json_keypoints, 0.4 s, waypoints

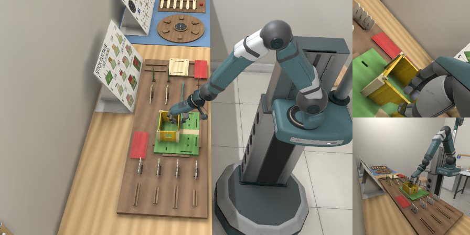R 26 -522 108, -7 -4 -100, 0 -100 4, 17, tips 15 31 124, 21 63 125, 4 62 125. Base. Camera 974 -478 1258, -65 -4 -76, -7 100 1
{"arm": {"points": [34.0, -516.4, 227.7, 25.5, -503.2, 107.3, 25.5, -539.9, 108.9], "thumb": [14.7, 30.8, 124.2], "index": [20.8, 62.5, 125.2], "middle": [4.2, 62.4, 124.9]}, "base": [0.0, 0.0, 0.000]}

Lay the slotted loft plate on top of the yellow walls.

{"arm": {"points": [29.8, -524.0, 264.0, 25.8, -510.2, 143.5, 24.1, -546.9, 144.9], "thumb": [14.7, 30.7, 124.3], "index": [20.8, 62.9, 125.3], "middle": [3.7, 62.2, 124.9]}}
